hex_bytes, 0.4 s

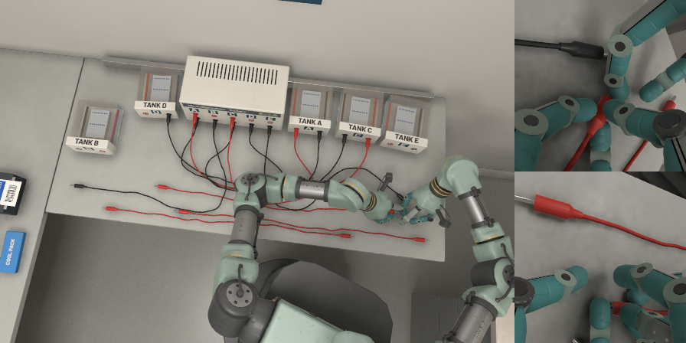R 463 1219 166, -30 86 -41, -91 -13 40, 25, tips 0 -20 147, 18 11 147, -17 10 146. L 420 1225 187, 70 71 -8, 71 -70 -8, 8, tips 0 11 146, 11 -6 146, -11 -6 146. Base. Camera 1242, 0 97 25, 100 0 0

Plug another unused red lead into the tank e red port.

8186EE6E0800800800D0C8008008008008008008078068068039156E1800800800FFF800800800800800800800800800800800800
